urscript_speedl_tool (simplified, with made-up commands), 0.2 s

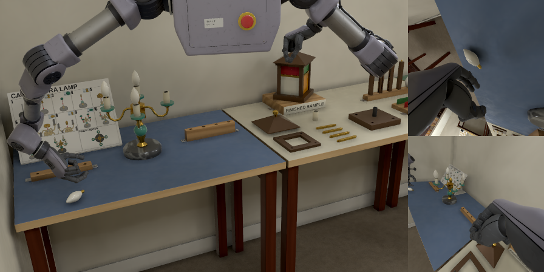R 300 455 1738, -25 94 -22, -76 -5 65, 0, tips 15 41 124, 21 52 125, 5 49 125, -12 41 60, -27 39 55. L -462 722 1450, 76 25 59, -18 -80 57, 42, tips 15 -19 124, 23 -75 126, 5 -75 125, -11 -40 66, -27 -38 59. Base. Camera 831, -2 40 92, 100 5 0

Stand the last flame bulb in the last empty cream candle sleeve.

right: speedl(in_tool([0.000, 0.000, 0.000, 0.00, 0.00, 0.00]), a=5)
right: rq_move(255)
right: set_thumb([0.000, 0.000, 0.000])
right: set_index([0.000, 0.000, 0.000])
right: set_middle([0.000, 0.000, 0.000])
right: set_ring([0.000, 0.000, 0.000])
right: set_little([0.000, 0.000, 0.000])
left: speedl(in_tool([0.010, -0.038, -0.035, 0.02, 0.44, -0.51]), a=5)
left: rq_move(144)
left: set_thumb([0.000, 0.000, 0.000])
left: set_index([0.000, 0.000, 0.000])
left: set_middle([0.000, 0.000, 0.000])
left: set_ring([0.000, 0.000, 0.000])
left: set_little([0.000, 0.000, 0.000])
set_base([0.000, 0.000, 0.00])
